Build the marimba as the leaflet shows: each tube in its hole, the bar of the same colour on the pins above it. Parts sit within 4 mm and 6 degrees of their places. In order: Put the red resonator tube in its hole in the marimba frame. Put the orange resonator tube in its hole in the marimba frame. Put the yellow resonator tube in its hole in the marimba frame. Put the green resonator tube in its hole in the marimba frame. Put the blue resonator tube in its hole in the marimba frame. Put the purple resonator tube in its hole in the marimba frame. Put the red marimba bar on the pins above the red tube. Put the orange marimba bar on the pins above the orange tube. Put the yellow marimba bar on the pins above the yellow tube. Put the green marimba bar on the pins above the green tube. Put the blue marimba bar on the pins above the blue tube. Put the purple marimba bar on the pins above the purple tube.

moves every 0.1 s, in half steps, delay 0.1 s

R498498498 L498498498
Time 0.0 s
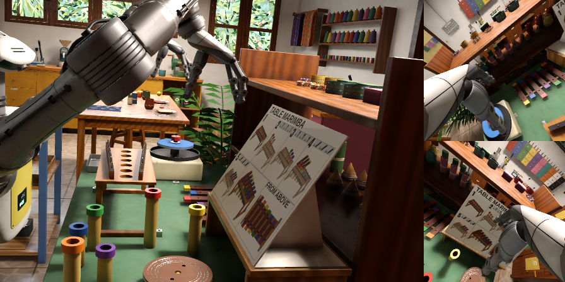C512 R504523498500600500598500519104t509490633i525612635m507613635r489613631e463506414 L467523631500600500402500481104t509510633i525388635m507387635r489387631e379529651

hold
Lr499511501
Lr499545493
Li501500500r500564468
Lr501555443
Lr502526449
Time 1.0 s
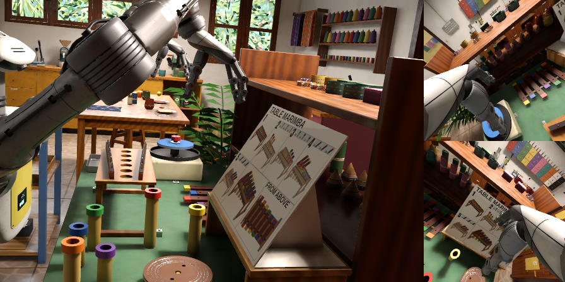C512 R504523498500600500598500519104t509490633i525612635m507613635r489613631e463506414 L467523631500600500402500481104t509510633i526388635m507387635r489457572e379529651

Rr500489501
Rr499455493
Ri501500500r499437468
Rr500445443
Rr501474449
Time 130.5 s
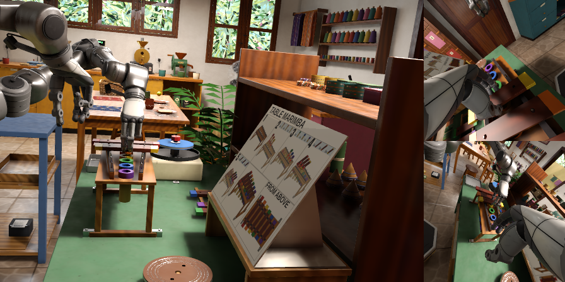C512 R422544497500600500537500593050t513518634i525584635m507584635r489544571e351497413 L443576574500600500481500598031t515473634i526426635m507426635r489453560e384512665

L496498498t499483496
Lt499483496
L498504500t500491498i500504499m500505499
L498512500t500500499i500500501m500501500
L496512500t500501500i500499500m500499500
hold
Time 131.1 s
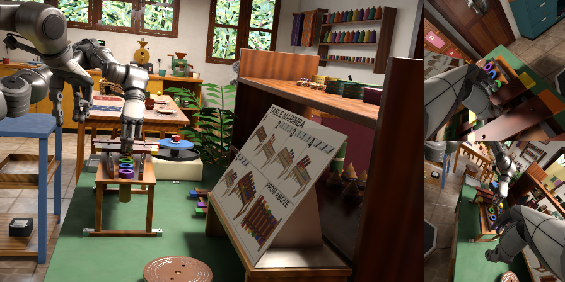C512 R422544497500600500537500593050t513518634i525584635m507584635r489544571e351497413 L443578574500600500481500598033t515474634i526426635m507426636r489453560e384513665

L498496500t500500501i500499499m500499499
L498492498t500501500i500498500m500498500
L498480498t499504500i500495500m500495500r500500501
L498464500r500502505
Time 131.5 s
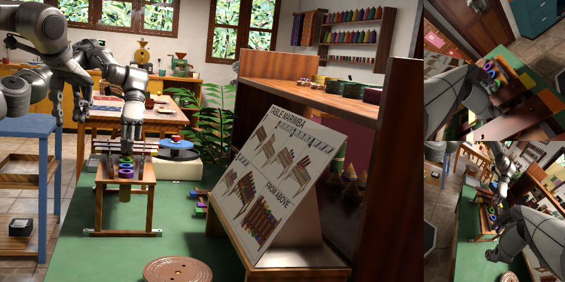C512 R422544497500600500537500593050t513518634i525584635m507584635r489544571e351497413 L443578574500600500481500598036t514476634i526424635m507424635r489453560e384513665

L510456499t500502500r500501505
L536458499500502500500r500501506
L564472499r500501506
L586488498
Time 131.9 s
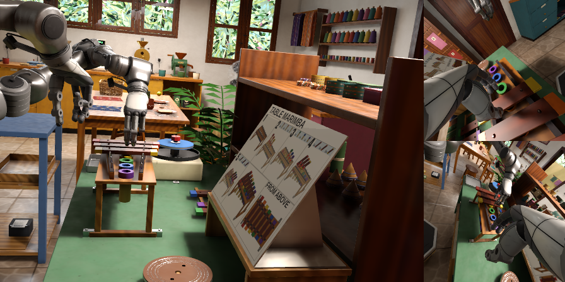C512 R422544497500600500537500593050t513518634i525584635m507584635r489544571e351497413 L446570574501600500481500598043t514479634i526420635m507420635r489454565e386513664

L594506497r500502504
L594520497
L590532498502502498500
L586542498
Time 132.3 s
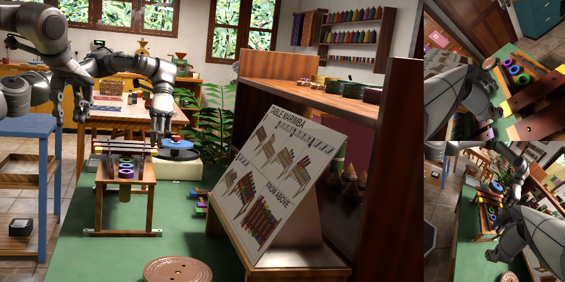C512 R423544497500600500537500593050t513518634i525584635m507584635r489544571e351497413 L467571574499600500482500598043t514479634i526420635m507420635r489457571e401520658

L584552498
L580556500500500498500
L578560499
L578560497
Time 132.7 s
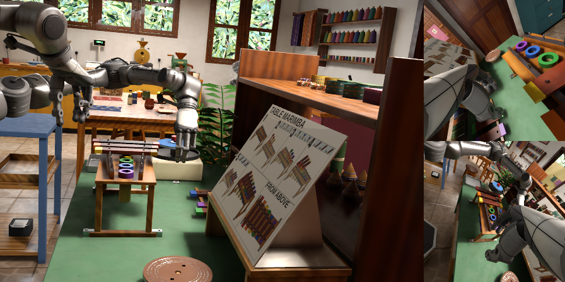C512 R422544497500600500537500593050t513518634i525584635m507584635r489544571e351497413 L486582574499600500483500598043t514479634i526420635m507420635r489457571e415529650

L578560497500502496500
L576560499e556548440
L576560499e553542434
L578560497502500498500
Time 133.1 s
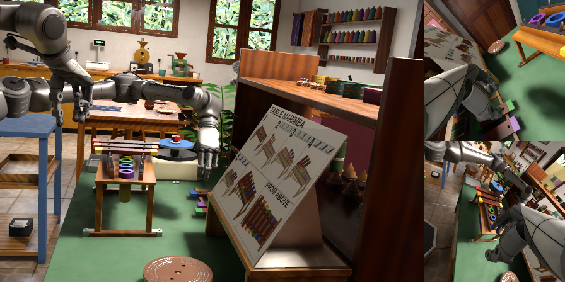C512 R422544497500600500537500593050t513518634i525584635m507584635r489544571e351497413 L504595573499600499484501599043t514479634i526420635m507420635r489457571e426539639

L570560499
L554564498
L534556498
L512542501
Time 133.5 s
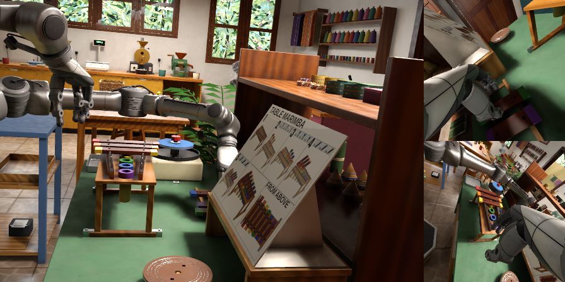C512 R423544497500600500537500593050t513518634i525584635m507584635r489544571e351497413 L520609573498600499484500599043t514479634i526420635m507420635r489457571e436550623

L500526502
L496512500
L496504500
L498500500
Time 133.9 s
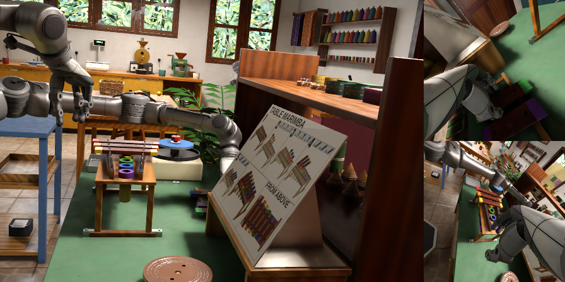C512 R422544497500600500537500593050t513518634i525584635m507584635r489544571e351497413 L522616573499600500484500599043t514479634i526420635m507420635r489457571e437554620

hold
hold
hold
hold
L494510498500502498500t500498500i500501500m500502500
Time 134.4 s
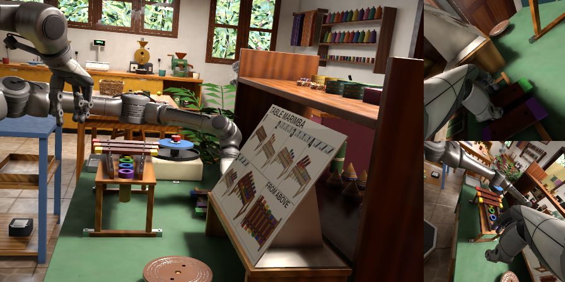C512 R422544497500600500537500593050t513518634i525584635m507584635r489544571e351497413 L522617573500600500484500599043t514479634i526420635m507420635r489457571e437554619

L494522498t501495500i500505500m500505500
L496520500
L498510500t501496500i500505500m500505500
L496502498t501496500i500505500m500505500
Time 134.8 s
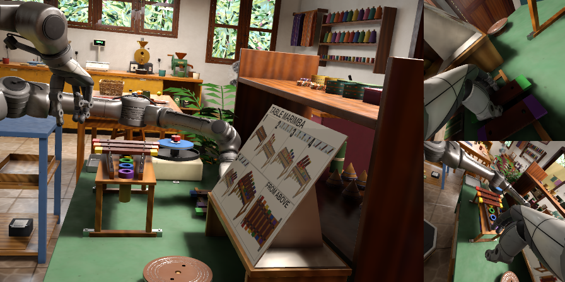C512 R422544497500600500537500593050t513518634i525584635m507584635r489544571e351497413 L522621573500600500485500599035t514475634i526424635m507424635r489457571e437556619

Lt500498500i499501500m500501500
L496498500t501491498i499503499m500503498r500500498
Lt501484496i499505498m499506497r500500497
Lt501483495i499507498m499507497r500500497
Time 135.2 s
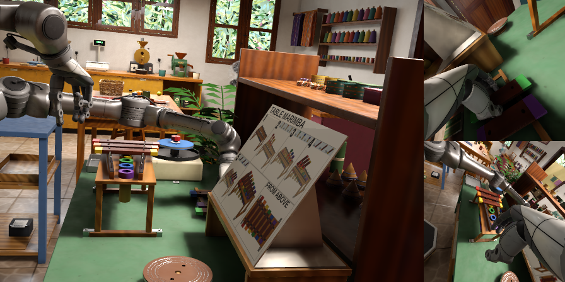C512 R422544497500600500537500593050t513518634i525584635m507584635r489544571e351497413 L522621573500600500485500599033t515474634i526425635m507425635r489457570e437556619

Lt501483496i499508499m499509498r500500497
Lt501484496r500500497
Lt501485496i499509498r500500497
L496492498t501484496r500499497
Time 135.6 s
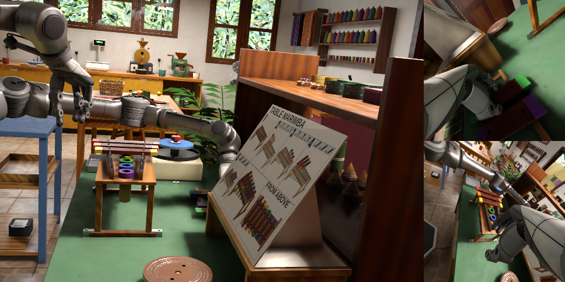C512 R422544497500600500537500593050t513518634i525584635m507584635r489544571e351497413 L522621573500600500485500599031t515473634i525425636m506426635r489457566e437556619

L496486500t501484496m500508497r500499497
L496470500t500484496i499508498r500499497
L492452499t500484496r500499497e502476502
L478434496t500484496e490462523
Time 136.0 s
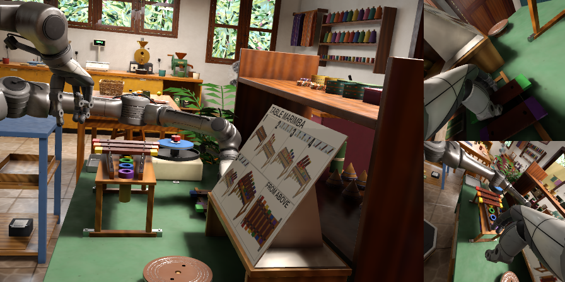C512 R423544497500600500537500593050t513518634i525584635m507584635r489544571e351497413 L521617573500600500485500599031t515473634i525426635m507426635r489456562e437555620

L460420493t500484496r500499498e483458543
L440416492t500484496r500498499e474454554
L429418489t500484496e464454558
L427418487498498500500t500484496e462452553
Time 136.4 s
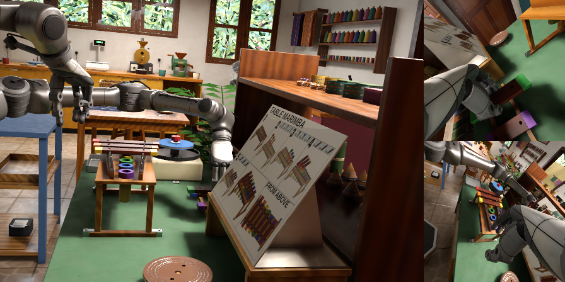C512 R422544497500600500537500593050t513518634i525584635m507584635r489544571e351497413 L512601572501600501485500599031t515473634i525426635m507426635r489454560e432545630

L425420487498498502500t500484496
L425420487t500484496
L425420487t500484496
L425420487500498502500t499484496
